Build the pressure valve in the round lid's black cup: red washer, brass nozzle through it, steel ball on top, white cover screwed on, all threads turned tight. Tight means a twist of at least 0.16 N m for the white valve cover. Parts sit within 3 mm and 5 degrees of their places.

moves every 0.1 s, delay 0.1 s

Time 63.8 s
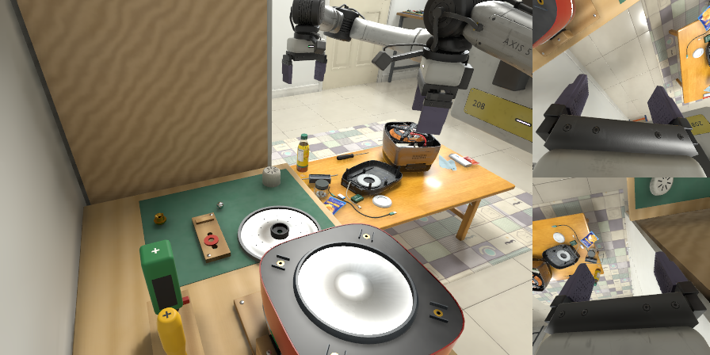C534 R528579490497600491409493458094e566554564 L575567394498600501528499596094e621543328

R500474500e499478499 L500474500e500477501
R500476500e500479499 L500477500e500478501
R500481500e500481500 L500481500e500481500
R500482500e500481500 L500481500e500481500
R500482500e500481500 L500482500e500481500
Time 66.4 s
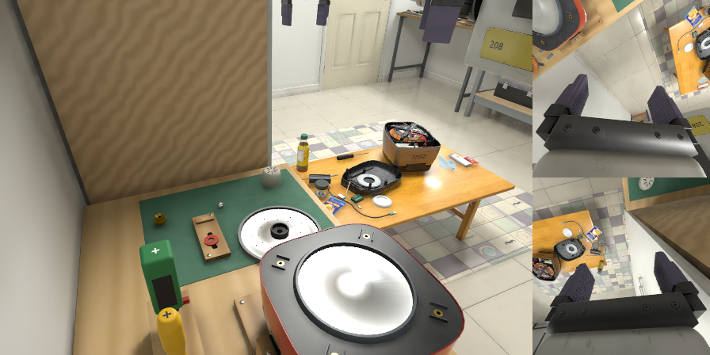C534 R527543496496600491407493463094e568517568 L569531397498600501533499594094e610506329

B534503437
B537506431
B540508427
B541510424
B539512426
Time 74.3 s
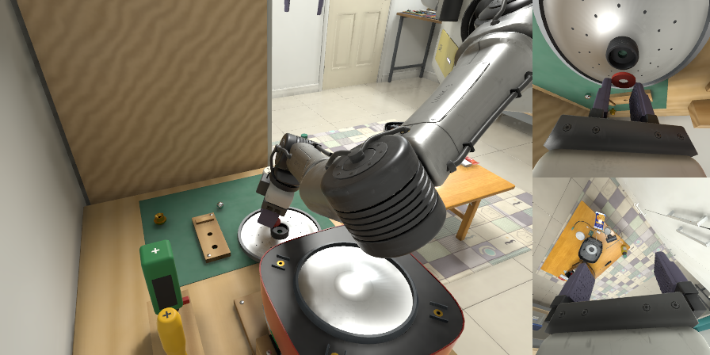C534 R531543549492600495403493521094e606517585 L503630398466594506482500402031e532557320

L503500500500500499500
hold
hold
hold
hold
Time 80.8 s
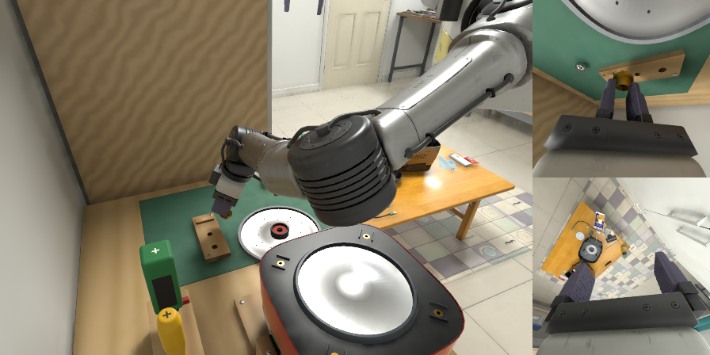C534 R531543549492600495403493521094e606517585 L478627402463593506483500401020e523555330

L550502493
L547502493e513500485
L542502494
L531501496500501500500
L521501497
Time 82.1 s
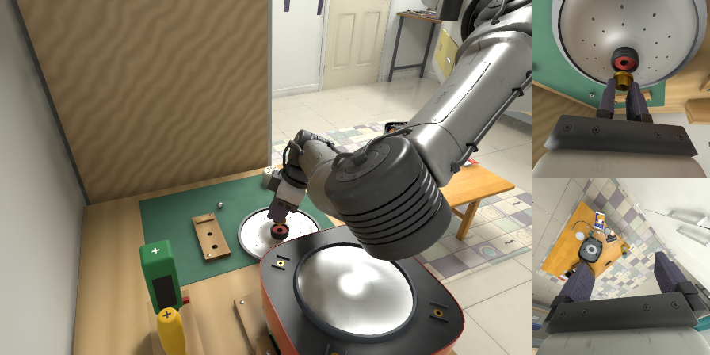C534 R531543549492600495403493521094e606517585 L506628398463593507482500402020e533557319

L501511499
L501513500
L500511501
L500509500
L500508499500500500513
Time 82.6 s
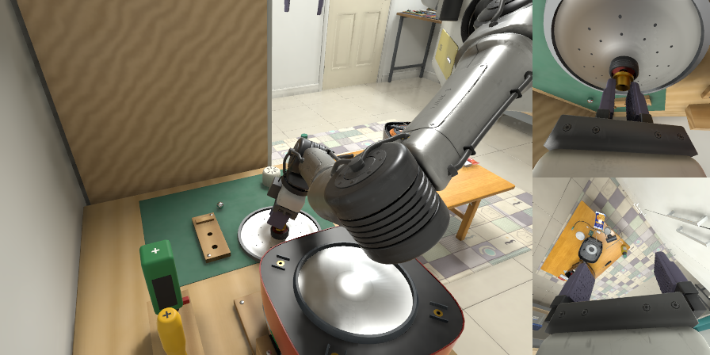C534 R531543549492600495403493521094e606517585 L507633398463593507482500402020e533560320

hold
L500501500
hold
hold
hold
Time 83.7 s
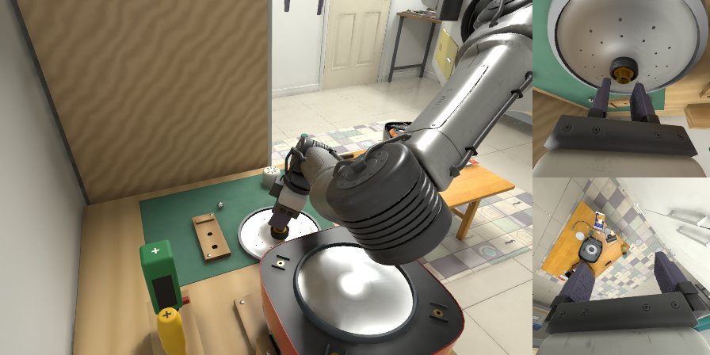C534 R531543549492600495403493521094e606517585 L507631398463593507482500402033e534559320

L470489523500504500500e482497519
L462497527500504500500e479501526
L459500529500504499500
L458500528500504499500
L460500526500504500500
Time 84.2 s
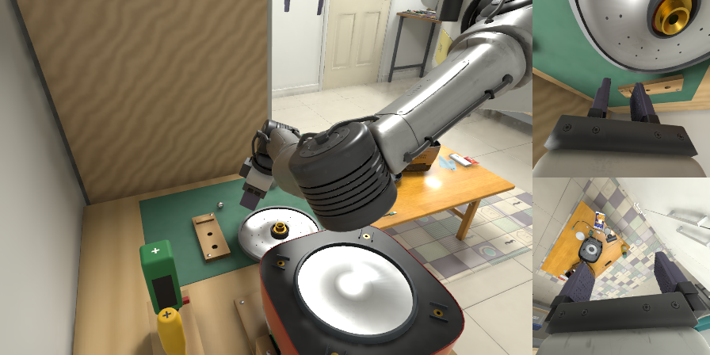C534 R531543549492600495403493521094e606517585 L489627412465593509475500403033e524558331

L464500524500504500503
L473501518500503500500e488498522
L483500512500502500500
L492500506
L498501502
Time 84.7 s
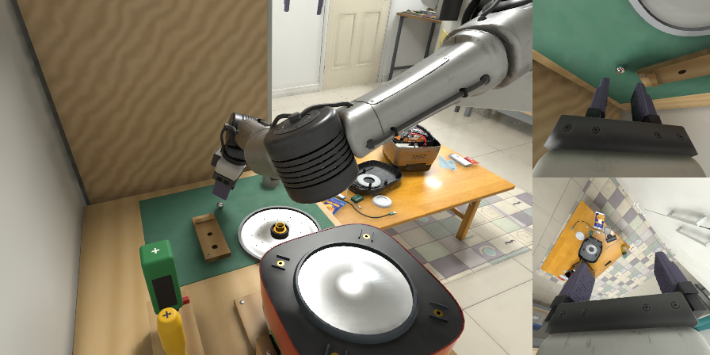C534 R531543549492600495403493521094e606517585 L474627422466593511469500405036e516558344

hold
hold
hold
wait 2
L498507501500500500497
L495514502500500500496
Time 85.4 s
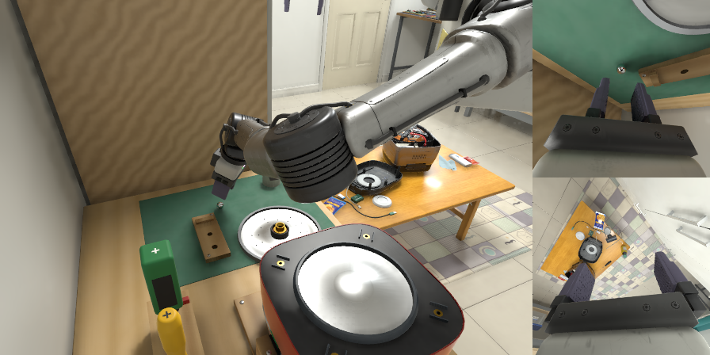C534 R531543549492600495403493521094e606517585 L474628422466593511469500405036e516558344

L493521503
L491524503
L493520503
L496514502
L497507501
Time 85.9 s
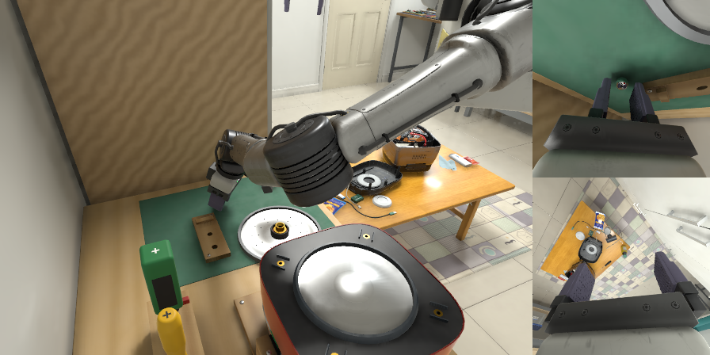C534 R531543549492600495403493521094e606517585 L470639424466593511469500405032e516563349

L498504500500500500481
hold
L500501500
hold
hold
L500492500500500500492
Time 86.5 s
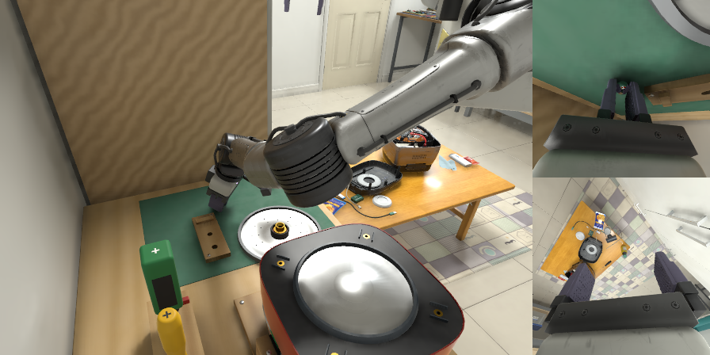C534 R531543549492600495403493521094e606517585 L469640424466593511469500405018e516565351

L501481499
L508471494e499484485
L518468487500498499500e502481476
L532479478500496498500e509487470
L543493471499496498500e516494466
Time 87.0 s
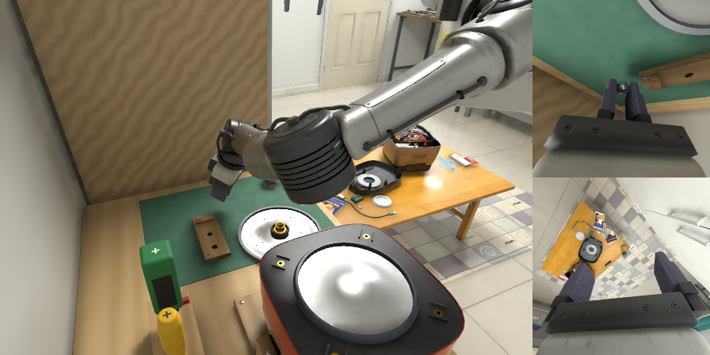C534 R531543549492600495403493521094e606517585 L473629421466594511470500405018e516559344

L547501468499496498500e520498465
L547502469500495498500e521498467
L545501470500495498500
L541500472499496498500
L532501478499497498500
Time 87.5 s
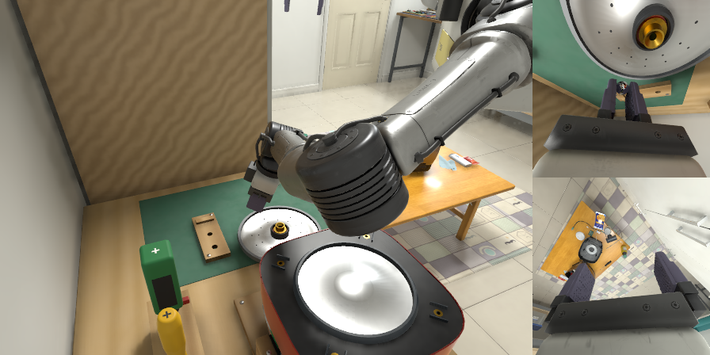C534 R531543549492600495403493521094e606517585 L497627405468595507478500402018e527557326

L521501486500497499500
L510500493
hold
hold
hold
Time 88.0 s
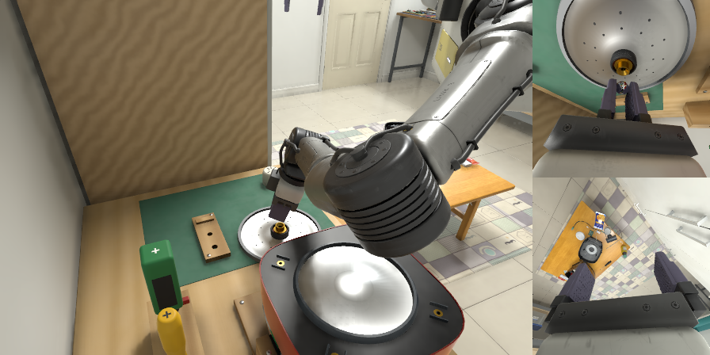C534 R531543549492600495403493521094e606517585 L507628398470595506482500402018e533556319

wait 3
L500507500
L500514500
L501515501
L501511501500500500514
L500506500
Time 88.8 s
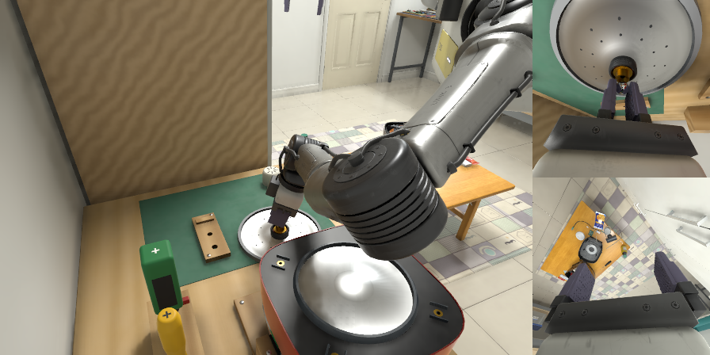C534 R531543549492600495403493521094e606517585 L507632398470595506482500402018e533558320

hold
hold
hold
hold
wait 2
L503491500
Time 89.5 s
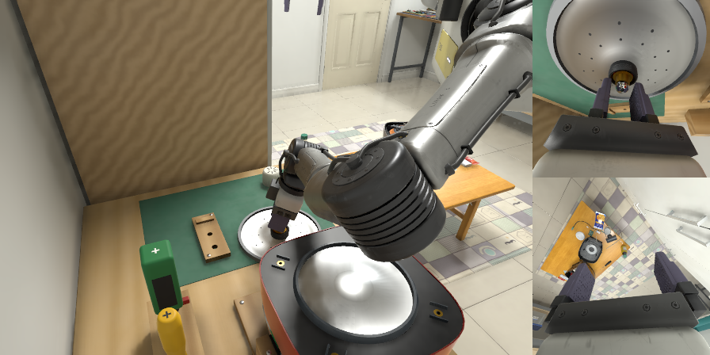C534 R531543549492600495403493521094e606517585 L507634398470595506482500402032e533559321

L505483502500499499505e497491499
L506480515499495497500
L504483531499490495512
L501491545500486493500
L498498550500484492508
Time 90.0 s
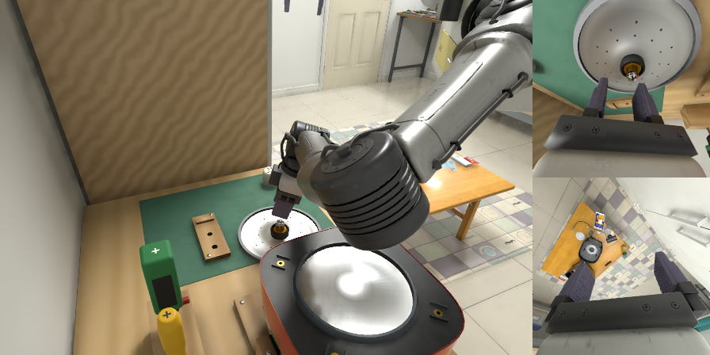C534 R531543549492600495403493521094e606517585 L510626404473596503490500400044e528558325

L498501551500483492500e476516552
L498501551500483492507
L497501551501483492500
L498501551502483492507
L498501549503484493500
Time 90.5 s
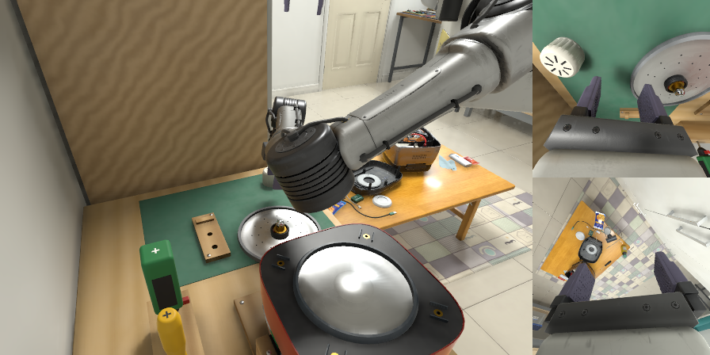C534 R531543549492600495403493521094e606517585 L508626432489599497522500402058e517568353

L498501546503486494503e495508542
L498501535502489495500
L498500524502492497500
L499500511
hold
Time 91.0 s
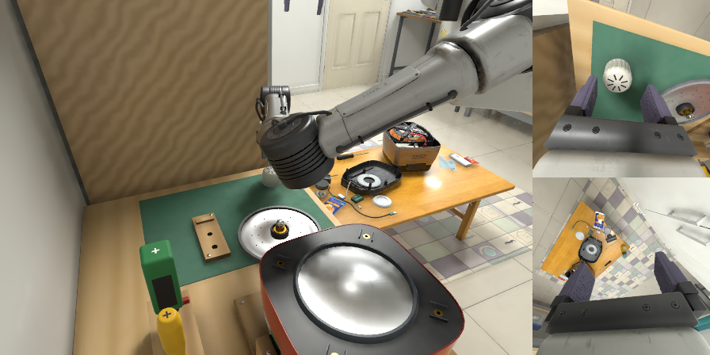C534 R531543549492600495403493521094e606517585 L507626454500600500545500411068e515572373

L500500500500500500500
hold
hold
hold
hold
L498507498500500500497
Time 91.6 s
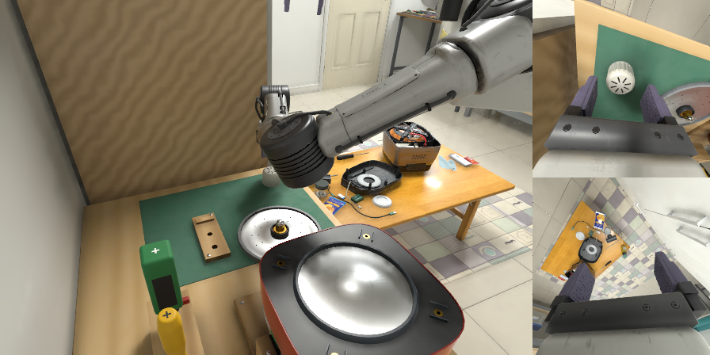C534 R531543549492600495403493521094e606517585 L507626455500600500545500411068e515573374

L496514498
L495522498
L496527499
L498523499
L500515499
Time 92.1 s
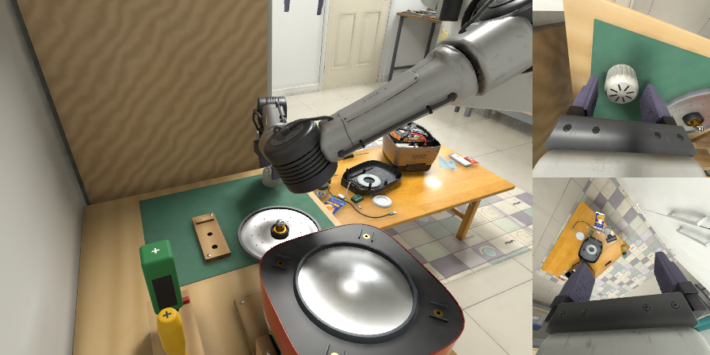C534 R531543549492600495403493521094e606517585 L505635454500600500545500411065e517576374

L500508500
L499504500500500500480
hold
L500501500
hold
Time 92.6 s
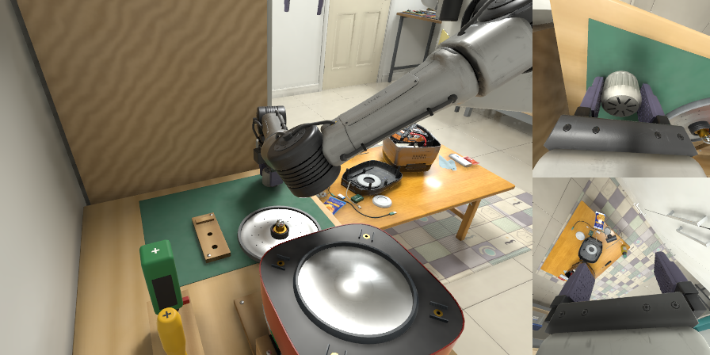C534 R531543549492600495403493521094e606517585 L505640454500600500545500411052e518578375

hold
L501492500
L501481499500499500490
L500469492500497500500e492485488
L500464482500494500500
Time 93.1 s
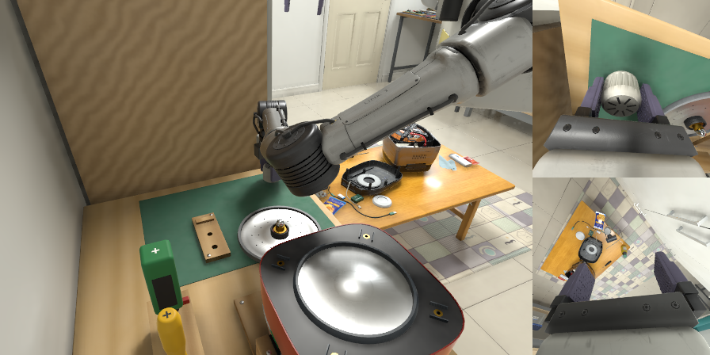C534 R531543549492600495403493521094e606517585 L505634453500600500546500411052e517577374

L501475465500489500500
L503490451500484500500
L505498445500482500500
L504499444500481500500e516493447
L504500445500481499500e518490449
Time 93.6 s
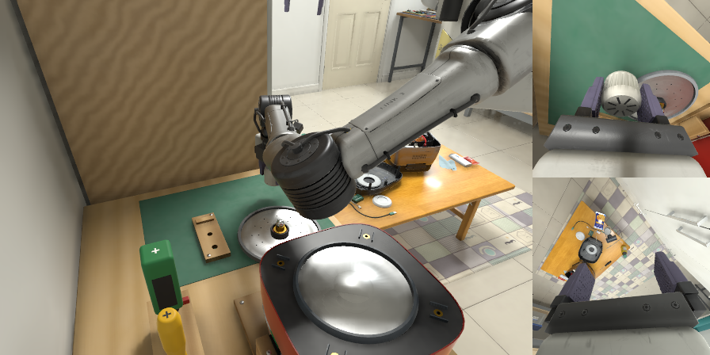C534 R531543549492600495403493521094e606517585 L507625430500600501568501426052e519572353

L504500446500482499500e521489451
L504500447499483500500e523487454
L503500451499484500500e523487459
L502500462500487500500e518487469
L502500475500491500500
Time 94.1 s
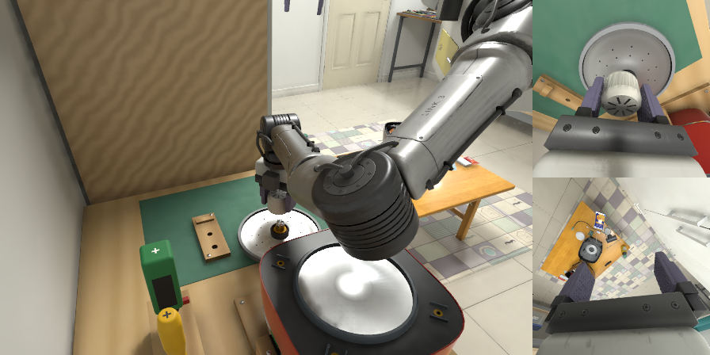C534 R531543549492600495403493521094e606517585 L509625402500600500588500452052e531565327

L500500488
L500500497
hold
hold
hold
hold
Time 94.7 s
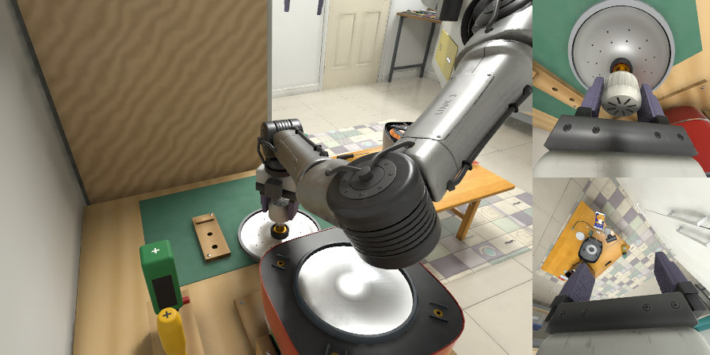C534 R531543549492600495403493521094e606517585 L509625397500600500590500457052e534563321

hold
L500507500
L500515500
L501520500
L501521500
L500517500
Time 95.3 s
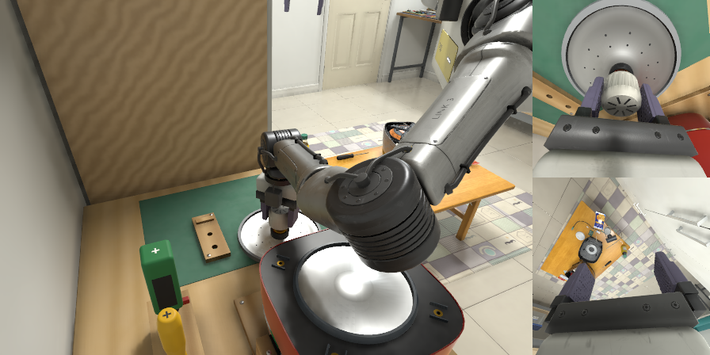C534 R531543549492600495403493521094e606517585 L509632398500600500590500457052e535565322

L500511500
L500505500
hold
hold
L500502500500522500500
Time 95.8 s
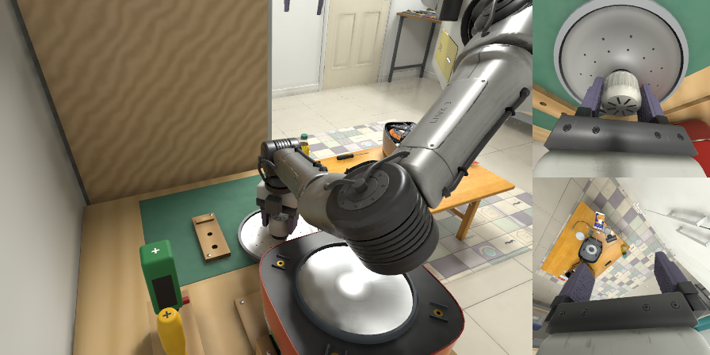C534 R531543549492600495403493521094e606517585 L509635398500600500590500457052e535567323

L500502500500545500500
L500502500500553500500e493490501
L500502500500554500500
L500502500500554500500
L500502500500555500500
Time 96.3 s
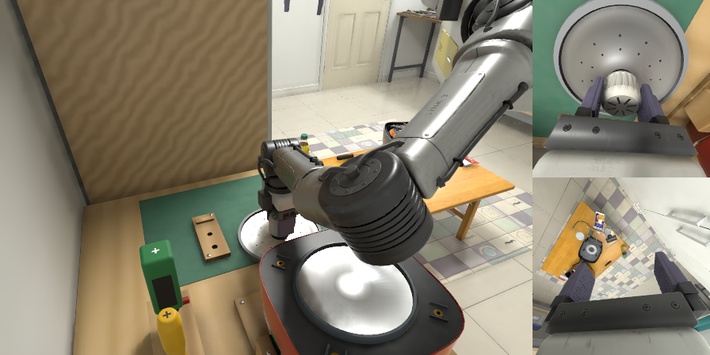C534 R531543549492600495403493521094e606517585 L509636398500600500529500404052e533564324

L500502499500555500500
L500502499500554500500e493490502
L500502499500554500500
L500502499500554500500
L500502499500555500500
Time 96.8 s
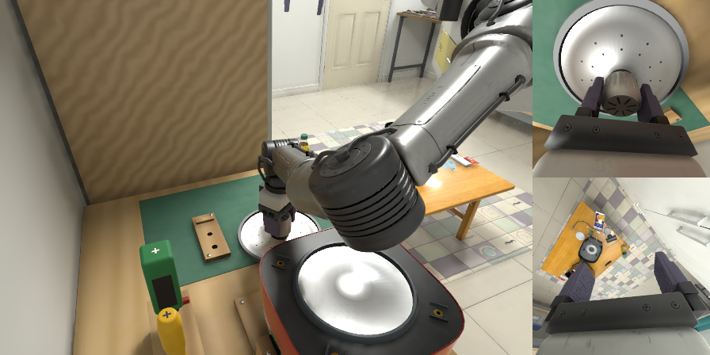C534 R531543549492600495403493521094e606517585 L509636398500600500434500425052e530559324

L500502499500555500500
L500502499500555500500e493490503
L500502499500554500500
L500502499500555500500
L500502499500555500500
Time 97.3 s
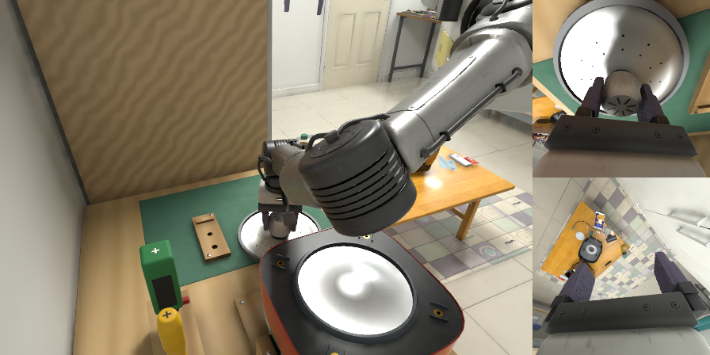C534 R531543549492600495403493521094e606517585 L509636398500600500401500517052e527555326

L500502499500554500500
L500502499500554500500e493490505
L500501499500554500500
L500501499500555500500
L499501499500555500500
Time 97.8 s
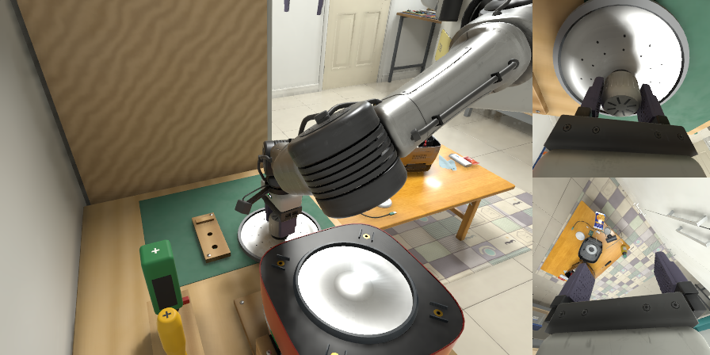C534 R531543549492600495403493521094e606517585 L509636398500600500463500593052e524550327

L499501499500554500500
L499501499500554500500
L499501499500554500500e493490507
L499501499500554500500
L499501499500552500500
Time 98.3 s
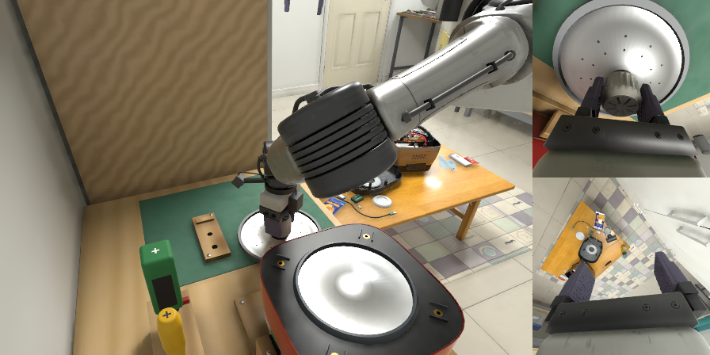C534 R531543549492600495403493521094e606517585 L509636398500600500560500580052e521546330

L499501499500542500500
L499500499500529500510
L499500499500516500500
hold
L500500500
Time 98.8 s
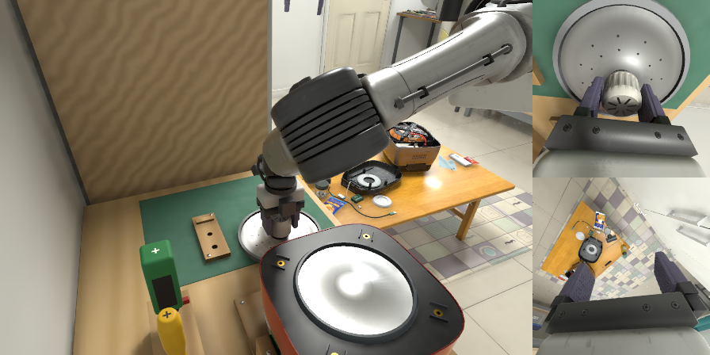C534 R531543549492600495403493521094e606517585 L509636397500600500594500534059e519542331

L501500501500496500500
L501500501500477500500e501502499
L500500500500457500500
L500500499500448500500
L500500500500446500500
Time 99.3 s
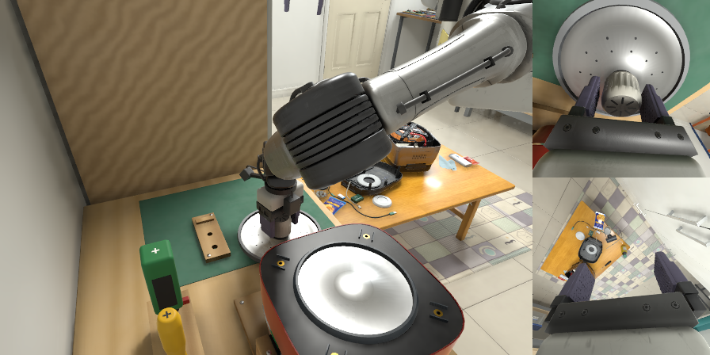C534 R531543549492600495403493521094e606517585 L509636398500600500571500571062e519544331

L500500500500446500500
L500500500500446500500e505507496
L500500500500446500500
L500500500500446500500
L500501500500446500500
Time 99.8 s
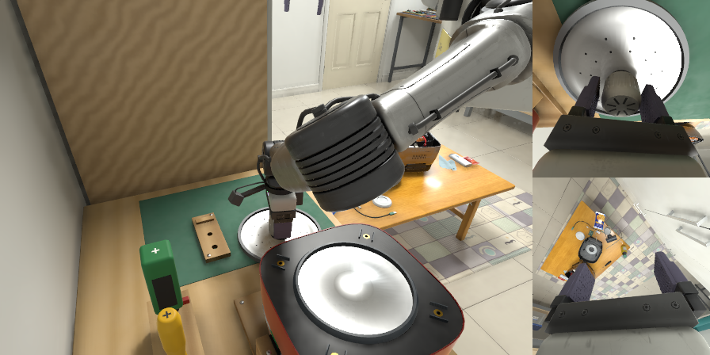C534 R531543549492600495403493521094e606517585 L509636398500600500477500597062e523549328

L500500500500446500500
L500500500499446500500e504507497
L500500500500446500500
L500500500500446500500
L501500500500446500500
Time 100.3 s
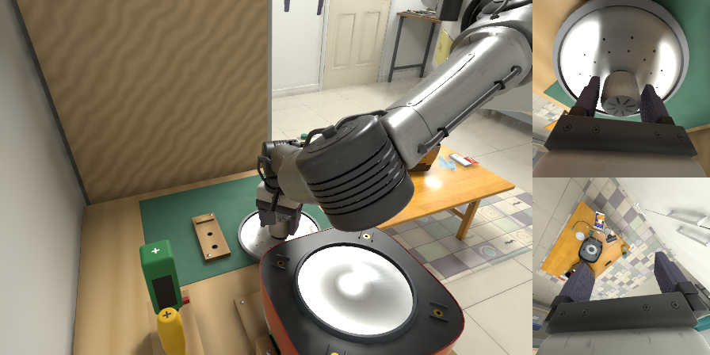C534 R531543549492600495403493521094e606517585 L509636397500600500405500531062e526554326

L500500500500447500500e504507499
L499500500500446500500
L499500500500446500500
L501500500500446500500
L501500500500446500500e504506499
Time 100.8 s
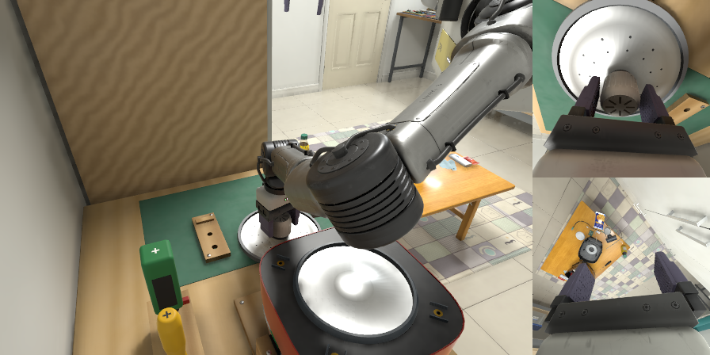C534 R531543549492600495403493521094e606517585 L509636397500600500424500435062e529559325

L500500500500446500500
L499500500500447500500
L500501500500446500500
L501501500500446500500
L500500501500448500500e504506499
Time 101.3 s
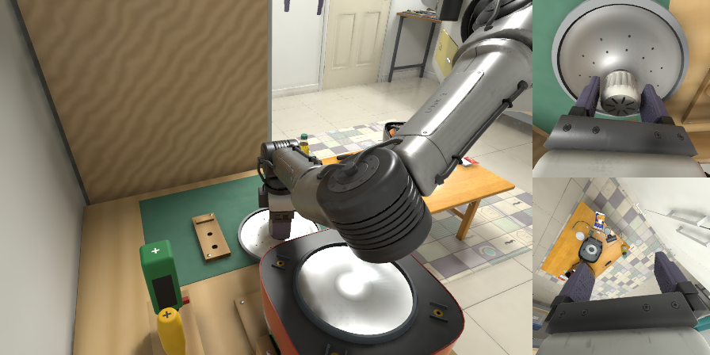C534 R531543549492600495403493521094e606517585 L509636397500600500516500401062e532563324

L500500501500457500500
L499500500500467500484
L501500500500480500500
L500500500500491500500
L500500500500497500500
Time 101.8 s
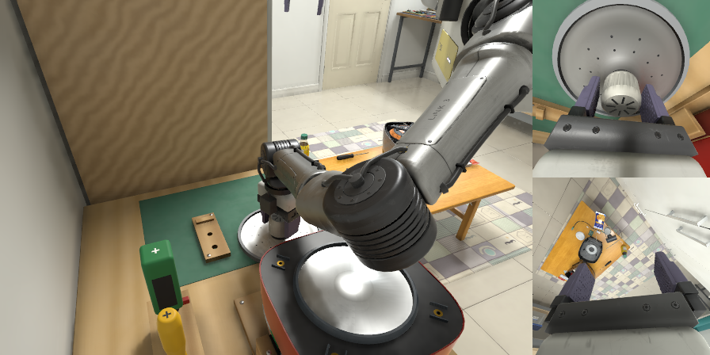C534 R531543549492600495403493521094e606517585 L509636398500600500570500429062e534566323

hold
hold
hold
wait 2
L500501500500523500490
L500501500500546500500
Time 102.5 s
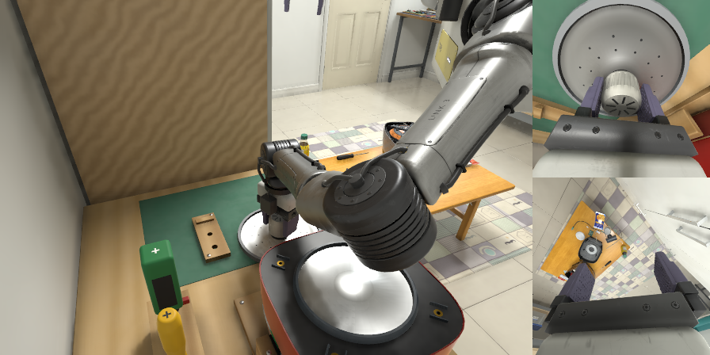C534 R531543549492600495403493521094e606517585 L509636398500600500569500427052e534566323

L500501500500554500500e493490501
L500502500500555500500
L500502500500555500500
L500502500500555500500
L500502499500555500500e493490502
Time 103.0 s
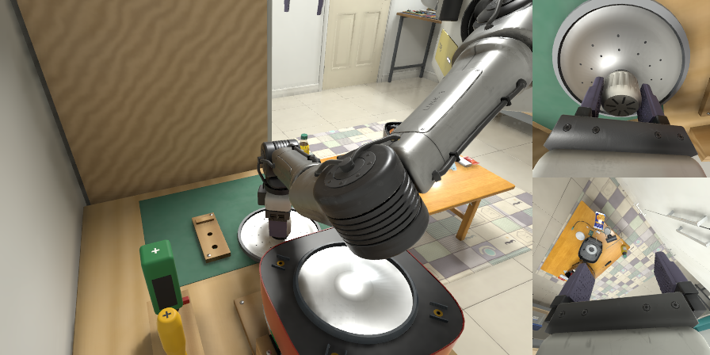C534 R531543549492600495403493521094e606517585 L509636398500600500474500403052e531562324

L500502499500555500500
L500502499500554500500
L500502499500555500500
L500502499500554500500
L500502499500554500500e494491503
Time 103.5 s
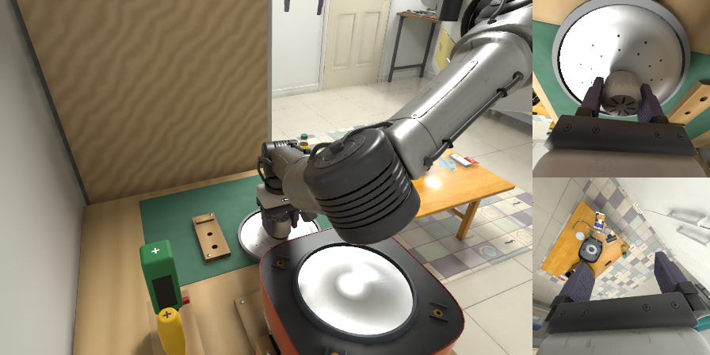C534 R531543549492600495403493521094e606517585 L509636398500600500404500473052e528558325

L500502499500555500500
L500502499500555500500
L500502499500554500500
L500502499500555500500e493489504
L500502499500555500500
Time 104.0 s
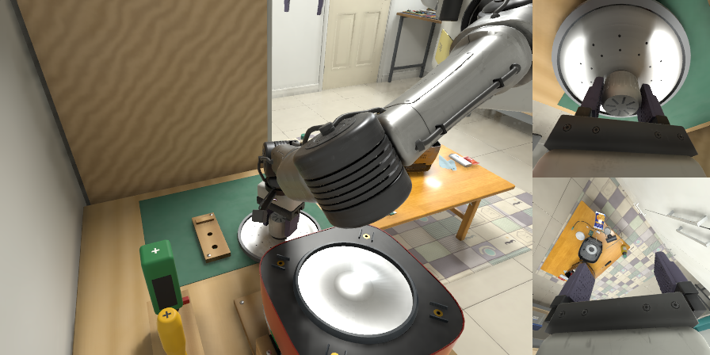C534 R531543549492600495403493521094e606517585 L509637398500600500428500569052e525553327

L499502499500555500500
L499502499500554500500
L499502499500555500500
L499502499500555500500
L499502499500554500500e492489508
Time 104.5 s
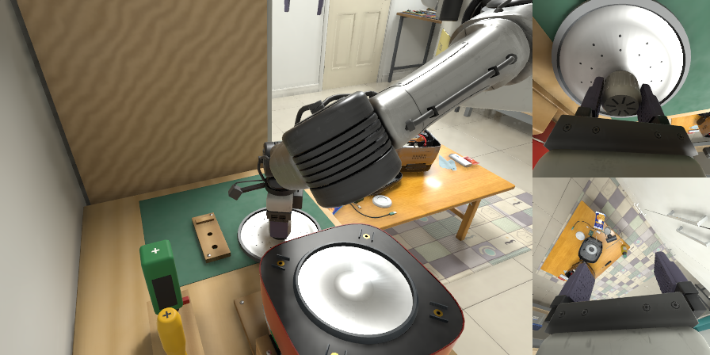C534 R531543549492600495403493521094e606517585 L509637398500600500523500597052e522548329

L499502500500554500500
L499501500500553500500
L499501500500543500500
L499500500500530500510
L499500500500515500500
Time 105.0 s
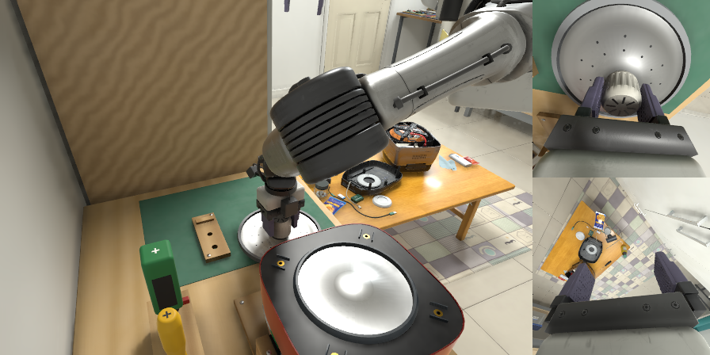C534 R531543549492600495403493521094e606517585 L509637398500600500591500542052e519543332

hold
hold
L500500500500500500500
hold
hold
hold
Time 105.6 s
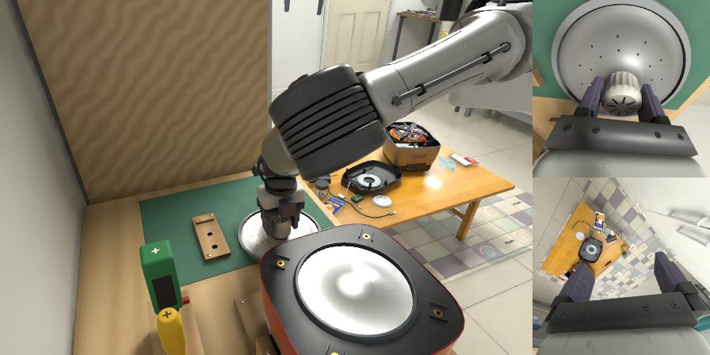C534 R531543549492600495403493521094e606517585 L509637398500600500594500534059e518542332

L500500500500497500500
L500500500500478500500
L500500500500458500500
L500500500500449500500
L500500500500448500500
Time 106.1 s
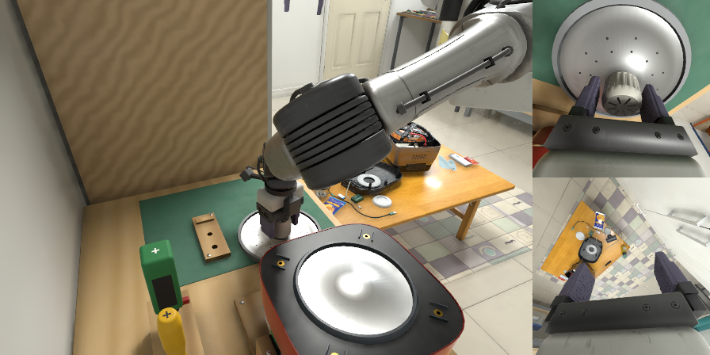C534 R531543549492600495403493521094e606517585 L509637397500600500572500570062e519544331

L500500500500448500500e504507497
L500500500500448500500
L500500500500448500500
L501501500500447500500
L500501500500447500500
